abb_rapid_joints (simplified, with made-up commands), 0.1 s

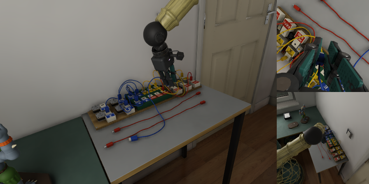R joints 128 15 41 109 -71 -66 56, 687 -86 864, 7 -35 -93, -27 90 -36, 16. Torso joints 546. Base. Camera 182 390 1174, 76 -46 -46, -56 -82 -11
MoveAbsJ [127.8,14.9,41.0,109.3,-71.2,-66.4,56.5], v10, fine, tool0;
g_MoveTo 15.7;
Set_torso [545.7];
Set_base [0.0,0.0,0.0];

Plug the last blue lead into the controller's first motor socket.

MoveAbsJ [126.9,14.0,42.0,108.3,-72.9,-60.6,65.1], v300, fine, tool0;
g_MoveTo 0.0;
